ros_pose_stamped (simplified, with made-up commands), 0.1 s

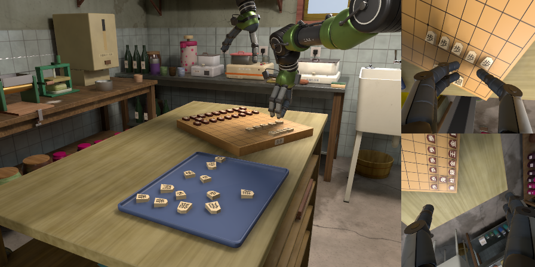R 745 -200 250, 26 0 -96, 96 -11 26, 126, tips 0 -75 146, 12 74 147, -12 74 147. L 511 -72 75, 8 20 -98, -1 -98 -20, 30, tips 0 24 145, 12 -23 147, -12 -23 147. Base. Camera 81 911 349, 58 -75 -31, -79 -61 -1
right_pose: {position: {x: 0.7448, y: -0.2004, z: 0.2497}, orientation: {x: 0.738, y: 0.661, z: 0.101, w: 0.087}}
right_gripper: {position: 0.1261}
right_thumb: {thumb_x: 0.0000, thumb_y: -0.0749, thumb_z: 0.1456}
right_index: {index_x: 0.0115, index_y: 0.0737, index_z: 0.1467}
right_middle: {middle_x: -0.0115, middle_y: 0.0737, middle_z: 0.1467}
left_pose: {position: {x: 0.5112, y: -0.0724, z: 0.0748}, orientation: {x: -0.994, y: 0.007, z: -0.037, w: 0.100}}
left_gripper: {position: 0.0304}
left_thumb: {thumb_x: 0.0000, thumb_y: 0.0244, thumb_z: 0.1453}
left_index: {index_x: 0.0115, index_y: -0.0234, index_z: 0.1468}
left_middle: {middle_x: -0.0115, middle_y: -0.0228, middle_z: 0.1466}
base: {forward: 0.0000, left: 0.0000, turn_left: 0.000}

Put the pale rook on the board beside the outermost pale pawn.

right_pose: {position: {x: 0.7449, y: -0.2002, z: 0.2496}, orientation: {x: 0.738, y: 0.661, z: 0.100, w: 0.088}}
left_pose: {position: {x: 0.5155, y: -0.0122, z: 0.0749}, orientation: {x: -0.995, y: -0.006, z: -0.031, w: 0.092}}
left_gripper: {position: 0.0311}
left_thumb: {thumb_x: 0.0000, thumb_y: 0.0245, thumb_z: 0.1452}
left_index: {index_x: 0.0115, index_y: -0.0232, index_z: 0.1469}
left_middle: {middle_x: -0.0115, middle_y: -0.0232, middle_z: 0.1467}
base: {forward: 0.0000, left: -0.0001, turn_left: 0.000}
